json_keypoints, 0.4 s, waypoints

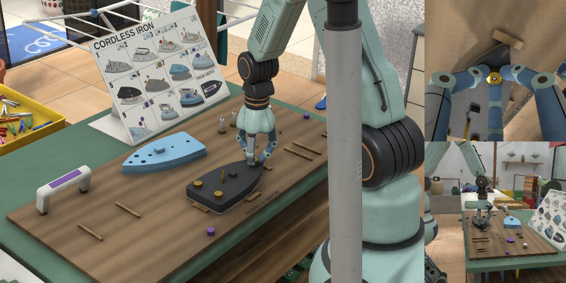R 356 -113 61, 0 0 -100, -100 10 0, 15, tips 0 -16 146, 13 8 146, -13 8 146. Base. Camera -476 990 912, 57 -65 -50, -75 -66 0
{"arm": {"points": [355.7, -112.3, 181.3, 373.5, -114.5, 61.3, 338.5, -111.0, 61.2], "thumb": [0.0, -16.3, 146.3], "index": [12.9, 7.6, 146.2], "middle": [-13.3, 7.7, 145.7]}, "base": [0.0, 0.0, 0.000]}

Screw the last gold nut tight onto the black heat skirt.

{"arm": {"points": [355.8, -112.2, 181.3, 377.8, -114.9, 61.3, 334.1, -110.5, 61.2], "thumb": [0.0, -20.3, 146.3], "index": [18.1, 10.0, 146.1], "middle": [-17.5, 10.2, 145.7]}}
